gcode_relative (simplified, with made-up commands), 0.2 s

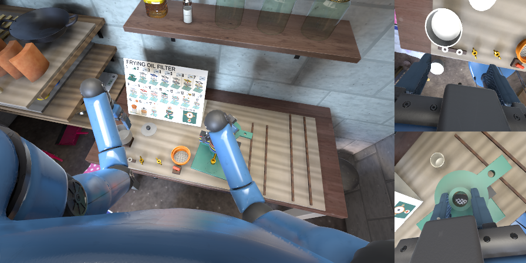R 529 -49 1033, 44 -29 -85, -60 -80 -4, 36. L 458 446 1029, 0 0 -100, 0 -100 0, 94. Base. Camera 96 14 1733, 48 9 -87, 19 -98 0

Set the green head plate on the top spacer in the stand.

T1 G91 G1 X-13.7 Y23.6 Z-5.4 A-0.1 B-0.4 C-0.9 S0.3
